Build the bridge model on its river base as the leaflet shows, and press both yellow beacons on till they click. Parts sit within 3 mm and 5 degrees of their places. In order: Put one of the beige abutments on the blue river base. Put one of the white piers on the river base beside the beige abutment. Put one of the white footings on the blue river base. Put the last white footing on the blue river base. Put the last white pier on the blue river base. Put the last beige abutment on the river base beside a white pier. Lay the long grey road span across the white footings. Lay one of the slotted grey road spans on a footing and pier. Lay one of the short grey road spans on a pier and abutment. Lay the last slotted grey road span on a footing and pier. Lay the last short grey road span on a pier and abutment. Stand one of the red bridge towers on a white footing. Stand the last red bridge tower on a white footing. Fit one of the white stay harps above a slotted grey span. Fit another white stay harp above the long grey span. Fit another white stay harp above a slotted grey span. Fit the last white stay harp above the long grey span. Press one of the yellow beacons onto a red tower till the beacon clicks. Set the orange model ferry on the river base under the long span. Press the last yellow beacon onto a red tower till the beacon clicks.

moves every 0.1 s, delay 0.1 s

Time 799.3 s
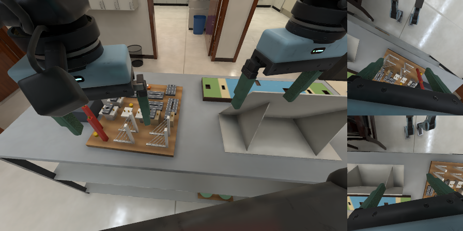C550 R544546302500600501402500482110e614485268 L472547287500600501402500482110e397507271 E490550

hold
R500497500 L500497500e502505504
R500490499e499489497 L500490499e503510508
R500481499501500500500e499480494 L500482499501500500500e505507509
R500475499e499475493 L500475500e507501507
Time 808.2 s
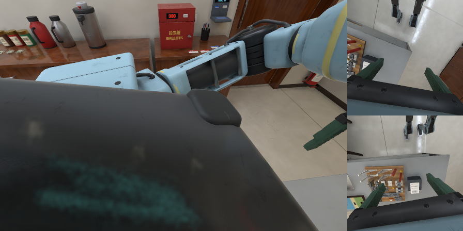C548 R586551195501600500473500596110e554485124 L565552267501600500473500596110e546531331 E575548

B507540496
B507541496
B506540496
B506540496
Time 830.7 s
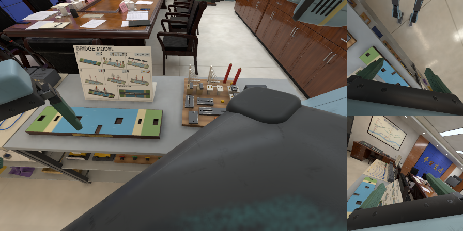C551 R510503383405493531528436571110e618523315 L440551278500600501422500438110e387530235 E462551

R516516549472515524500
R508525546471513522500
R501531542471512519500
R493537537471511517500
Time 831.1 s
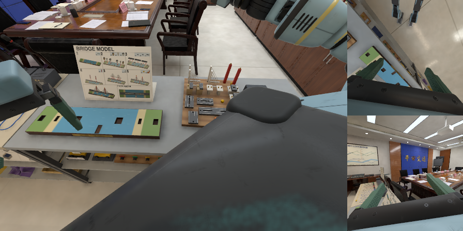C551 R517509405421480557560486579110e615537321 L440551279500600501422500438110e386531235 E462551

R484541531470509514500e478520521
R476543524470508511500e476512521
R469544517471507508500e472510522
R465545509472505505500e471506521
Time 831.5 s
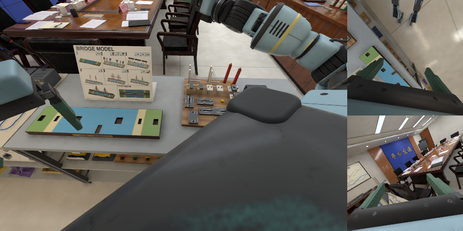C551 R511527419433494574568534565110e606545330 L440551278499600501422500438110e386530235 E462551

R463543503472505502500e470501520
R465541498473505500500e471496518
R470538494474506498500e472492516
R478535494474509497500e473488514
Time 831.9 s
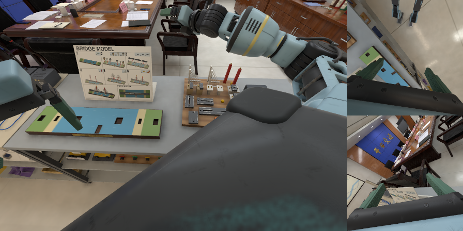C551 R495546421439523575570560539110e593546338 L440551278500600501422500438110e387530235 E462551

R488534494473511496500e475485512
R500530496473515496500e478483509
R513527498473519496500e481481507
R523522498473522497500e486480504
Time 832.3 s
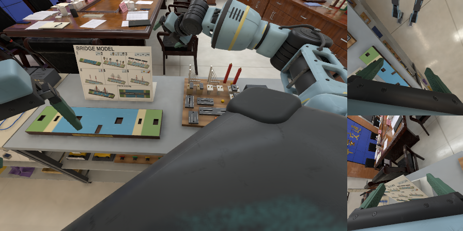C551 R489561419453556569576565500110e582540343 L440551278500600501422500438110e387530235 E462551

R531518497473525498500e490481502
R536511496475528499500e492480501
R538508494476529499500e493481500
R537502492478528500500e495482499
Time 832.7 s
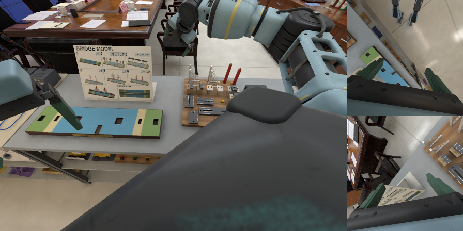C551 R502569417478582553567552448110e577532345 L440551278500600501422500438110e387531235 E462551

R534498490481526500500e498485498
R532497489483525500500e499488498
R529492489484523501500e499487498
R526490488486521501500e501487497
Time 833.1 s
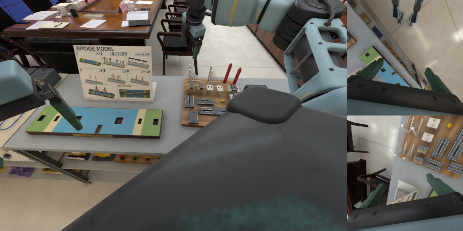C551 R517570413495595531538531413110e576525344 L440551278500600501422500438110e387531235 E462551

R522492488488519500500e500490498
R518489489489517500500e498491499
R515490490490514500500e499492498
R512492492492512500500e500495498
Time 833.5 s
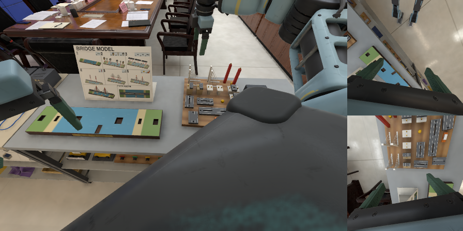C551 R527565408500599512510512401110e576520343 L440551278500600501422500438110e387531235 E462551

R510493493494510500500e501495498
R508494494495507500500e501495498
R506495496497505500500
R503498498498503500500
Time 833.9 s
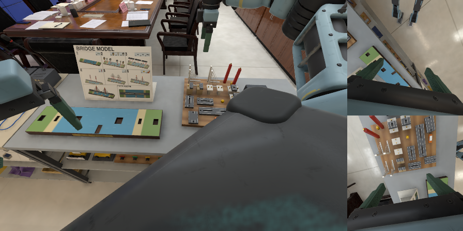C551 R532562405500600502495502400110e577518342 L440551279499600501422500438110e387530235 E462551

hold
hold
hold
R500498500500500500460 L497500498
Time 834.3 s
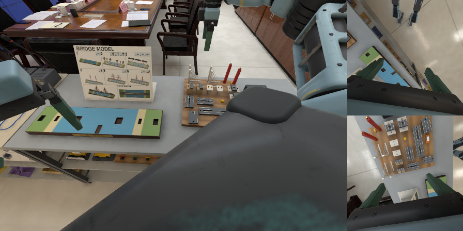C551 R533562404500600500492500400110e577518342 L440551279500600501422500438110e387531235 E462551

R500498501500500500460 L494500495e494494490
R500502502500500500461 L489500491e490489482
R501510502 L483500487e487487475
R502523504 L478500482e484486467
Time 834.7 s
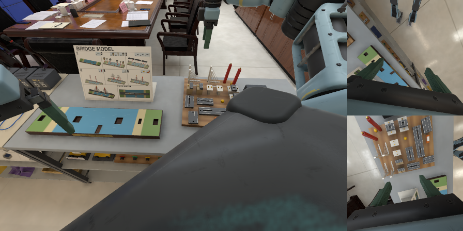C551 R533562405500600500492500400067e576518342 L437551276499600501422500438110e384528230 E462551

R503534506 L474499479e484483460
R504541507 L470499477e485481453
R504546508 L467499474e488480448
R504549508 L465500472e490486446
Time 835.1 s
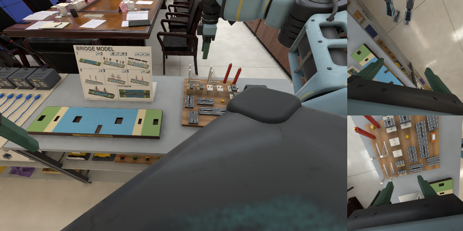C551 R534578407500600500492500400064e577523343 L425551266499600501422500438110e377521213 E462551

R504547508 L464499472e492497451
R503547508 L465500473e493507457
R503548508 L466501473e495512462
R502542507 L469499475e497511465
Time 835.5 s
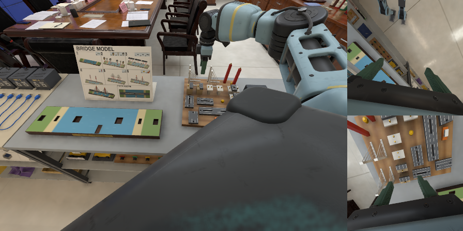C551 R536599411500600500492500400064e574531345 L409551254500600501422500438110e374519191 E462551

R503539504 L472500478e499510470
R502530502 L476500482e500508474
R500521501 L481500486
R500516500 L487501490
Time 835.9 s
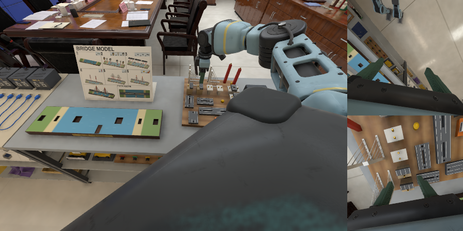C551 R536614413500600500492500400064e571539347 L397551244499600501422500438110e373524177 E462551

R500511500 L492500494
R500506500 L496500497
L499500499
hold
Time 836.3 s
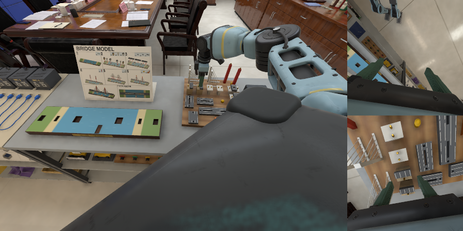C551 R536618413500600501492501400064e570541347 L394551242499600501422500438110e373525173 E462551

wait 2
R501501502500500501500
R503504504500500502500
R502507503
R501509501
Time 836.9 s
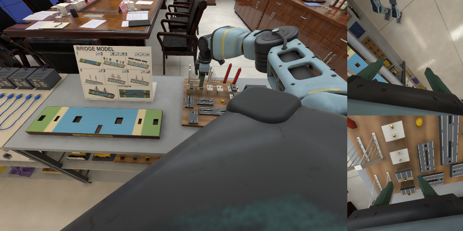C551 R537620414499600500492500400064e569542347 L394551242499600501422500438110e373525173 E462551

R500515500
R500521500
R499521500
R500517500
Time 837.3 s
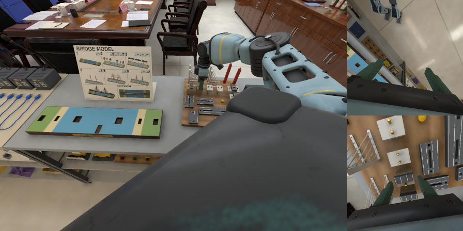C551 R537627414499600500492500400064e567546347 L394551242499600501422500438110e373525173 E462551

R500509500
hold
R500500500
hold
R500500500500501500460
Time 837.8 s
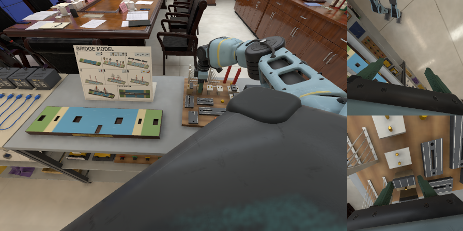C551 R537630414499600501492500400064e566549347 L394551242499600501422500438110e373525173 E462551

R500500500500501500460
R500500500500500500460
R500500500500500500490
R500500500500500500490
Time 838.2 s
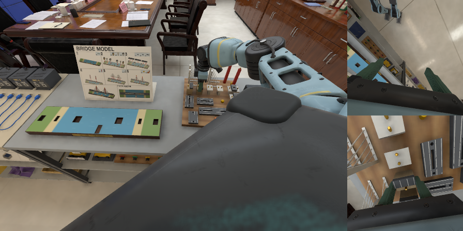C551 R537630414499600501491500400050e566549347 L394551242499600501422500438110e373525173 E462551

R500500500500500500490
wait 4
R500495500
R500489500e503490500
R499482499
R498476498
R495467495
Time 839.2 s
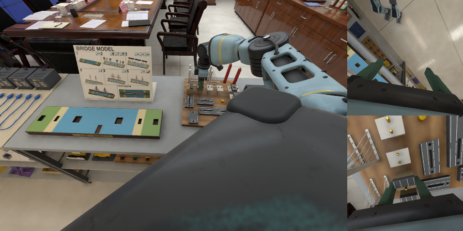C551 R537626414499600501491501400050e568545347 L394551242499600501422500438110e373525173 E462551

R489461490
R477463478500499500500
R465471466e509477497
R457484459500499499500
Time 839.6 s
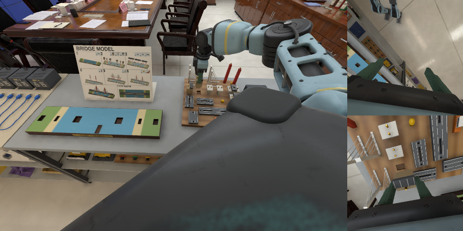C551 R531611408498600501491501400050e574537346 L394551242499600501422500438110e373525173 E462551

R454496457
R454504456499499500500
R454506456499498500500e482496504
R453509455e477494504
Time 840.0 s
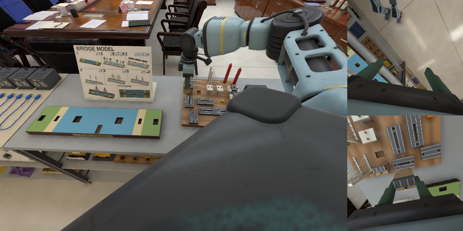C551 R512607390499600501493501400050e573532346 L394551242499600501422500438110e373525173 E462551

R453510456e471498505
R455512457499499500500e469501504
R456513458e465501503
R461516463500499500500
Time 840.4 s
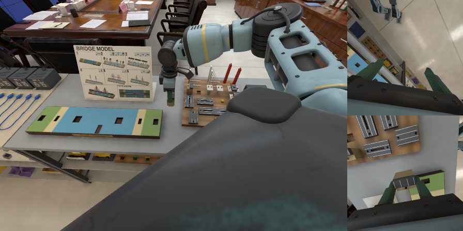C551 R491612370500600500495500400050e560531348 L394551242499600501422500438110e373525173 E462551

R468517469
R478514479
R487512487500499501500
R493510493
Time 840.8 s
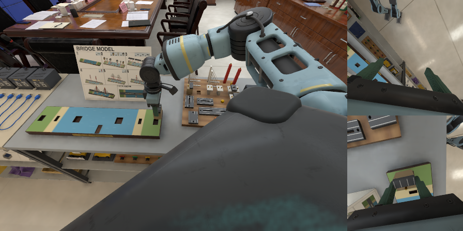C551 R477619357500600500496500400050e547533348 L394551242499600501422500438110e373525173 E462551

R496507495
R497503498
hold
hold
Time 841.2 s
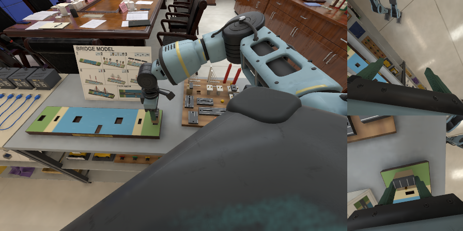C551 R475622354499600500496500400050e545535348 L394551242499600501422500438110e373525173 E462551

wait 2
R500500500
R499502500
R498503499500501501500
R499504499
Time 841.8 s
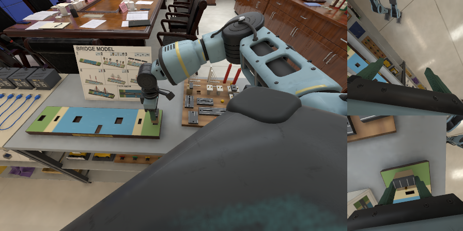C551 R474623354499600500496500400050e544536348 L394551242499600501422500438110e373525173 E462551

R500504500
R500505500e497499500
R500505500
R500505500
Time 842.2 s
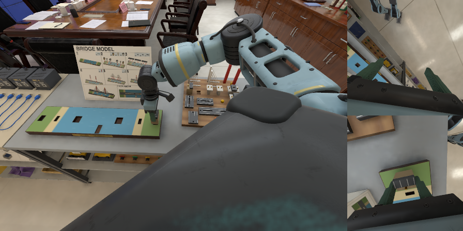C551 R474625354498600500495500400050e544536348 L394551242499600501422500438110e373525173 E462551

R500504500
R500505500
R500505500
R500505500
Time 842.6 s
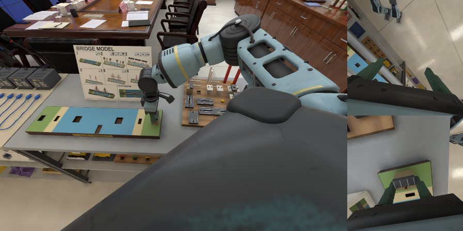C551 R474627354498600500495500400050e543537348 L394551242499600501422500438110e373525173 E462551

R500504500
R500502500
hold
hold
R500502500500500500515
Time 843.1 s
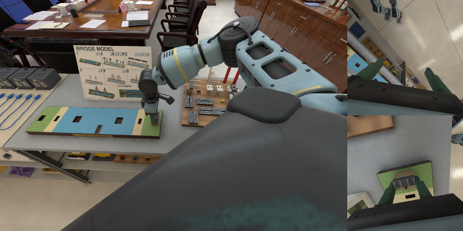C551 R474628354498600500495500400050e543538348 L394551242499600501422500438110e373525173 E462551

hold
R500501500
hold
R500497500
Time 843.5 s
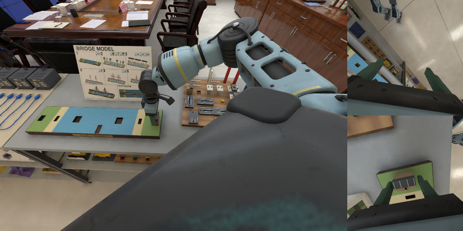C551 R474629354498600500495500400065e543538348 L394551242499600501422500438110e373525173 E462551

R500493500
R500487500
R501483501
R504478502
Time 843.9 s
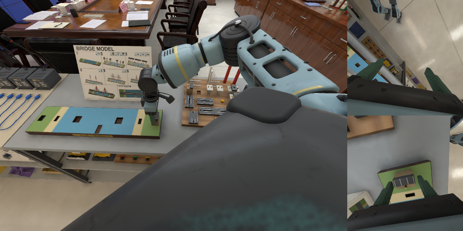C551 R474626354498600500495500400065e544537348 L394551242499600501422500438110e373525173 E462551

R508473505
R519473512e522483499
R535479521
R546486527500501499500
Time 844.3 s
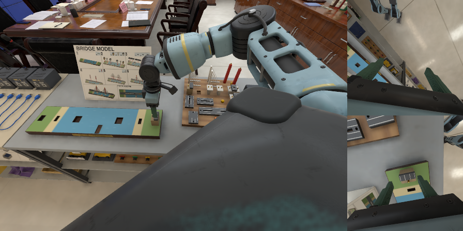C551 R479615357498600501495501400065e550531348 L394551242499600501422500438110e373525173 E462551

R551494530
R552496532500501500500e542501494
R552498532e540502492
R552499531e536505491
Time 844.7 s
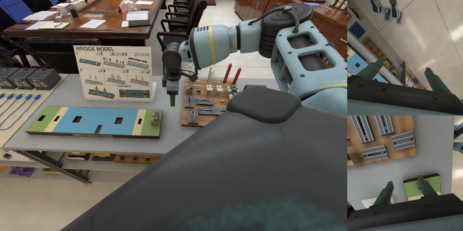C551 R500611370498600501494501400065e570530346 L394551242499600501422500438110e373525173 E462551

R553499532500501499500e532505490
R552501532e528506490
R552503531500501500500e524508491
R552504531e522512491
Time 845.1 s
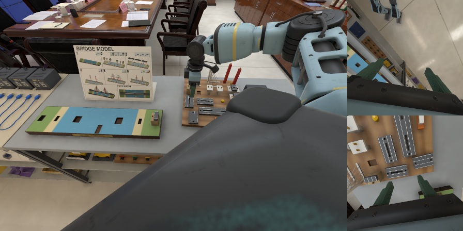C551 R523610384499600501493501400065e584533342 L394551242499600501422500438110e373525173 E462551

R552505532
R552507531500501499500
R551507532
R547508529
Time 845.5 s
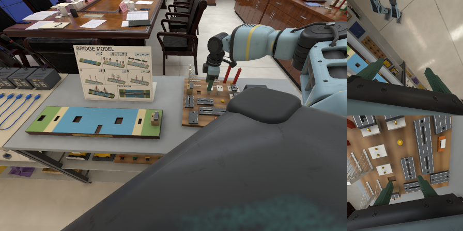C551 R547613398499600500492500400065e592537339 L395551242499600501422500438110e373525173 E462551

R539511523501501500500
R527511517
R517511511
R510510507
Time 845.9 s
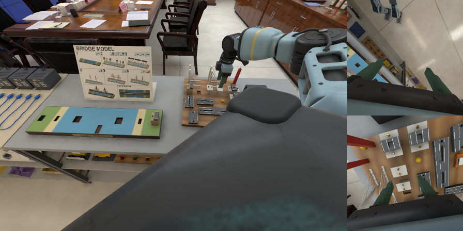C551 R564617409499600501491500400065e591541339 L395551242499600501422500438110e373525173 E462551

R506508504
R504505503
hold
hold
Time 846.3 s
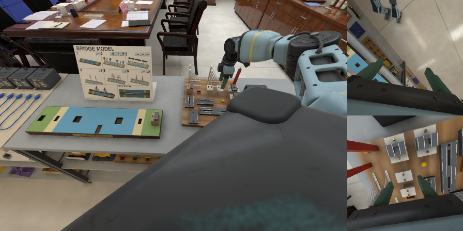C551 R568620411499600501491501400065e590542340 L395551242499600501422500438110e373525173 E462551

hold
R499503500e497498502
R499508501499500500500
R499514501
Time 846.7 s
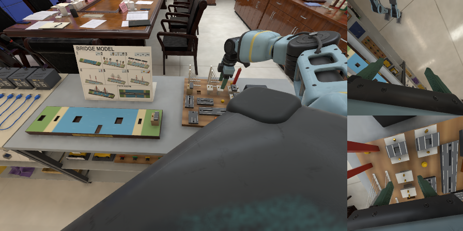C551 R568621411499600501491501400065e589542341 L395551242499600501422500438110e373525173 E462551

R500520500
R500519500
R500515500
R500509500
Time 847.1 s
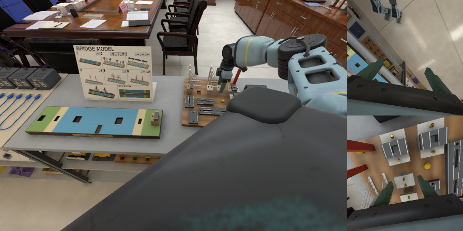C551 R567629411499600500491500400065e586545342 L394551242499600501422500438110e373525173 E462551

R500505500
hold
hold
hold
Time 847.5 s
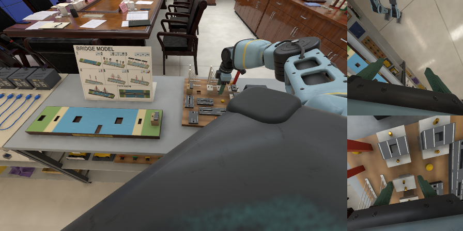C551 R567631411499600500491500400065e585547342 L394551242499600501422500438110e373525173 E462551

R500500500500500500460
R500500500500500500460
R500501500500500500460
R500501500500500500460
R500500500500500500490
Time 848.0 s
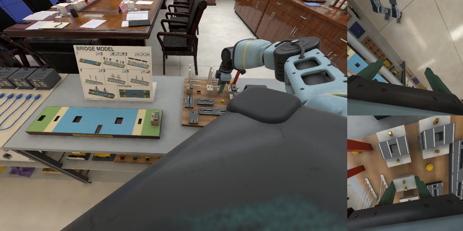C551 R567631411499600500491500400049e585547342 L394551242499600501422500438110e373525173 E462551

R500501500500500500490
R500501500500500500490
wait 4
R500496500
R499490500
R499483500
R498477499
